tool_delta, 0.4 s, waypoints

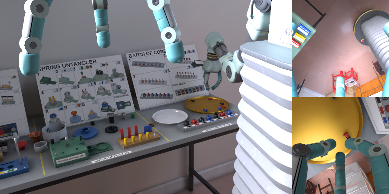R 304 466 1380, -6 99 10, 62 -5 78, 18, tips 0 -17 146, 15 9 146, -15 8 146. L -50 56 317, 0 100 0, -15 0 99, 142, tips 0 82 147, 71 -41 147, -71 -41 147. Base. Camera 553, -2 34 94, 100 5 0

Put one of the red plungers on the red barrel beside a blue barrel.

R510516516503488543499t500501500i501500500m500500500 L500500500500500500500 B500500500
